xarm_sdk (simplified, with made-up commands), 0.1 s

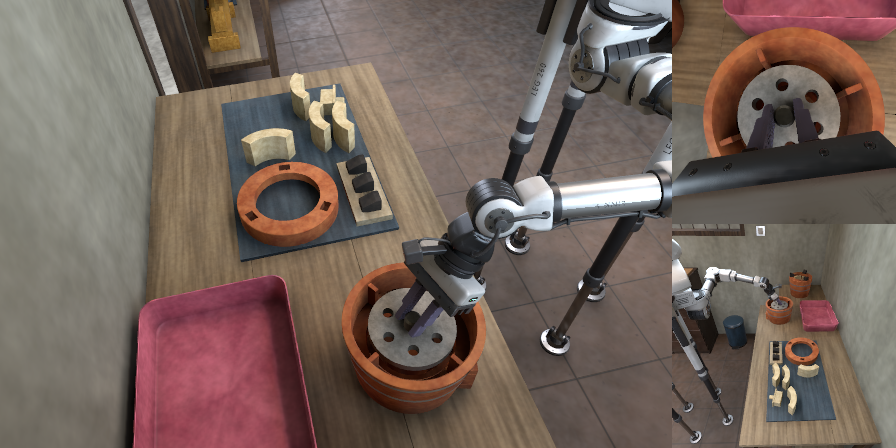R 835 39 153, 53 -13 -84, -24 -97 0, 25. Base. Camera 1158 250 834, -43 -49 -76, -71 70 -5
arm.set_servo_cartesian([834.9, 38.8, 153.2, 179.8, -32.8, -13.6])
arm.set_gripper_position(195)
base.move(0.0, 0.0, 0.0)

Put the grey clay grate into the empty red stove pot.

arm.set_servo_cartesian([833.6, 39.2, 126.2, 179.9, -32.8, -13.6])
arm.set_gripper_position(0)
